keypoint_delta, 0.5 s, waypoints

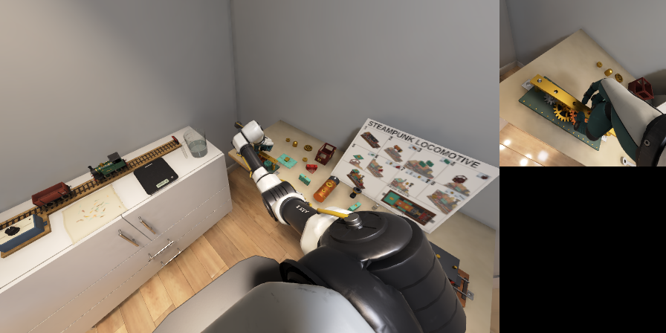R 54 617 647, -8 100 -1, 65 6 76, 9, tips 18 30 108, 19 62 108, 7 45 63, -10 43 56, -22 42 51. Base. Head -34 48. Camera 676, 0 75 67, 100 0 0

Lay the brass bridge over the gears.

R500502500506500506494499493t499519488i503480486m500499501r500499500l501500501 B500500500
